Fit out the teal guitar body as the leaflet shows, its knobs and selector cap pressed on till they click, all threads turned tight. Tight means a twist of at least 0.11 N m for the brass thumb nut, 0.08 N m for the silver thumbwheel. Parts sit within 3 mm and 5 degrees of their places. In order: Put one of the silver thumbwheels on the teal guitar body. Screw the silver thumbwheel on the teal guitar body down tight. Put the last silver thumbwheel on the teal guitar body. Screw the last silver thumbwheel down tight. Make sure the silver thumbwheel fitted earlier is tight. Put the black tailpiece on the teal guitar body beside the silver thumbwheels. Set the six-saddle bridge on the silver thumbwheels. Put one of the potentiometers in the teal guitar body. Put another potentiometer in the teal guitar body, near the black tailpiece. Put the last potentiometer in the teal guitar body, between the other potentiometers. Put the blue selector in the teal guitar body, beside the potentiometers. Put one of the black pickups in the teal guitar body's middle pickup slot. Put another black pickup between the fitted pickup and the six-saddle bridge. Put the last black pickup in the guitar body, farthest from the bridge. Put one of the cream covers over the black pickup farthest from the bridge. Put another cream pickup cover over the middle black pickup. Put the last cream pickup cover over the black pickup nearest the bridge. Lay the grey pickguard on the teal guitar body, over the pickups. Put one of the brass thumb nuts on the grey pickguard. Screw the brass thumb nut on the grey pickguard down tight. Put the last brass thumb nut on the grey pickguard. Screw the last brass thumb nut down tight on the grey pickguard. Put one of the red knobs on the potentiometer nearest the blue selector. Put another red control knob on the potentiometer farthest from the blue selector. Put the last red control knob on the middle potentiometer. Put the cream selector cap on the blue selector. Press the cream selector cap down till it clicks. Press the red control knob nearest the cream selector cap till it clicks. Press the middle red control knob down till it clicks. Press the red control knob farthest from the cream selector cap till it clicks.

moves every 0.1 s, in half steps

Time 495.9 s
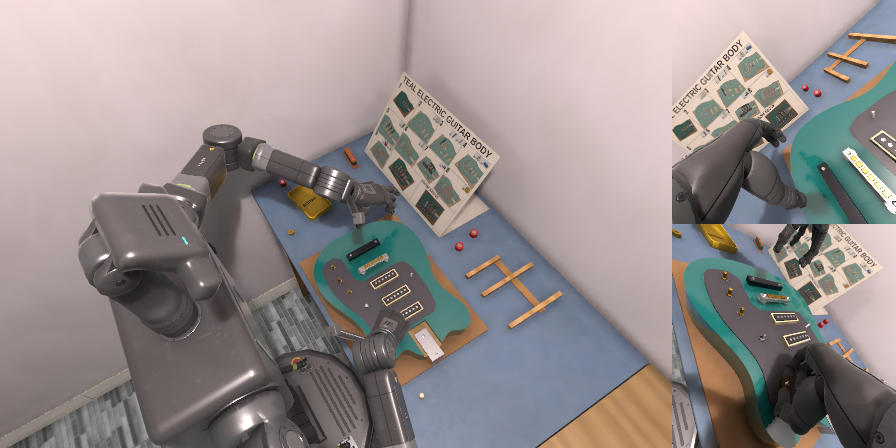C556 R510754331500600500541500591003t515534606i519559607m506545563r490542556l478542551e516715231 L507732405500600500410500457079t516502625i521408626m504408626r484364606l472440608e414682429

hold
R499500498500514500500t505514492r500501500
R499500498500528500500
R499498498500536500500
R499498498500534500500
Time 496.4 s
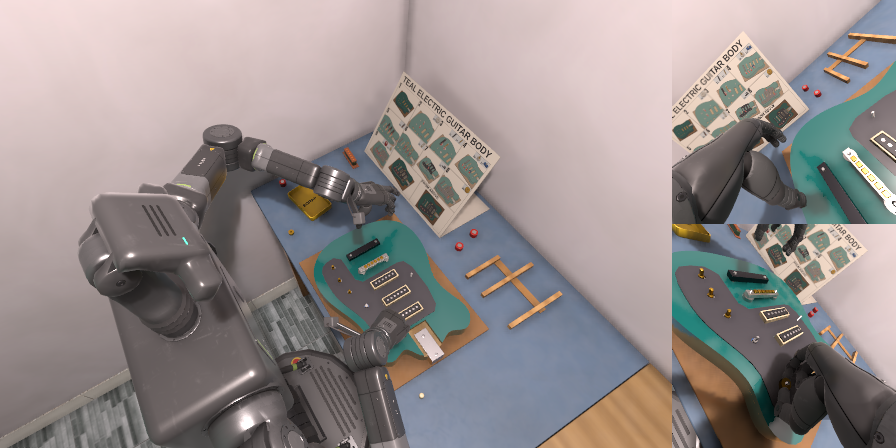C556 R510754331500600500556500583003t515534606i519559607m506545563r490543556l478542551e512719233 L508732405500600500410500457079t516502625i521408626m504408626r484364606l472440608e414682429

R499498498500522500500
hold
hold
R499498498500514500500
R499498498500528500500e484516522
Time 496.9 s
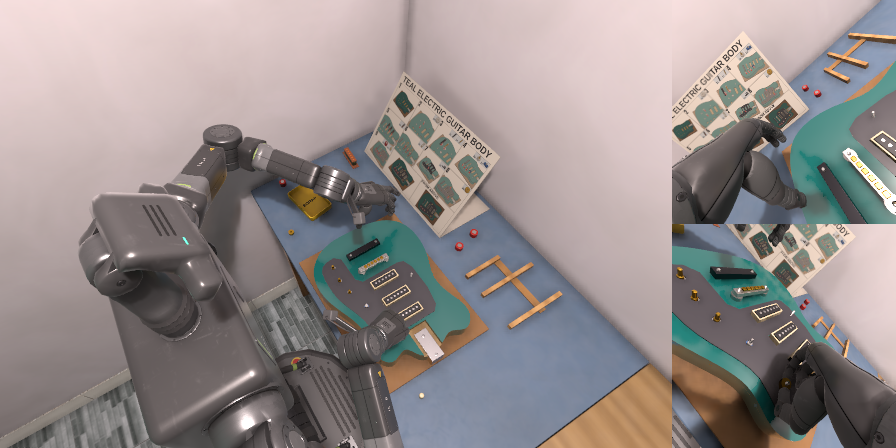C556 R510754331500600501568500573003t515534606i519559607m506545563r490543556l478542551e509722236 L508732405500600500410500457079t516502625i521408626m504408626r484364606l472440608e414682429

R499498498500536500500
R499498496500534500500
R499498496500522500500
Rt507514492i502487493
hold
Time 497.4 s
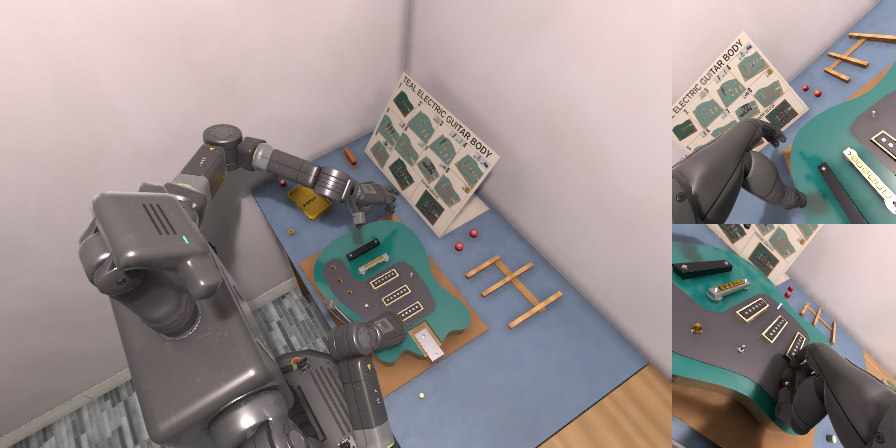C556 R510754331500600501581500559003t515534606i518559607m506545563r490543556l478542551e505726240 L508732405500600500410500457079t516502625i521408626m504408626r484364606l472440608e414682429

hold
R501498497498516501500
R499498496498530501500
R499498496500534500500
R499498496500534500500
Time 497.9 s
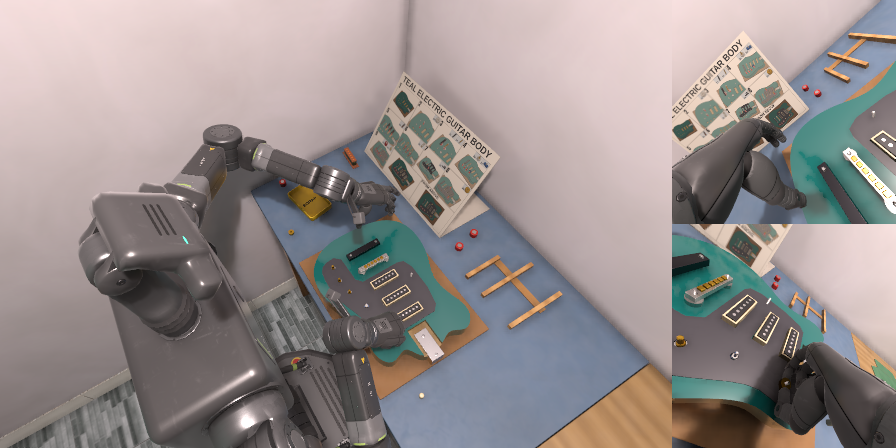C556 R510754330500600500590500545003t515534606i519559608m506545563r490543556l478542551e501729244 L508732405500600500410500457079t516502625i521408626m504408626r484364606l472440608e414682429

R499498498500522500500
hold
hold
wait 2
R499498496500508500500t508514492
R499498496500516500500
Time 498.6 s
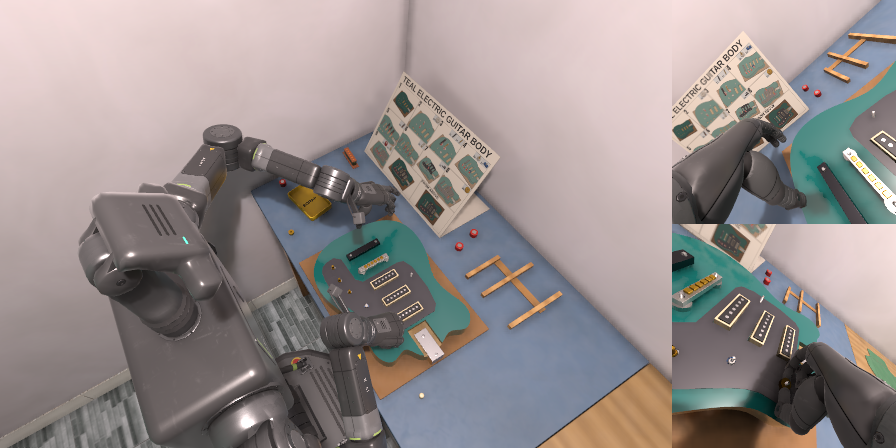C556 R510754330500600500594500535003t515534606i519559608m506545563r490543556l478542551e499730247 L508732405500600500410500457079t516502625i521408626m504408626r484364606l472440608e414682429

R499498496500518500500e493506517
R499498496500518500500
hold
hold
hold
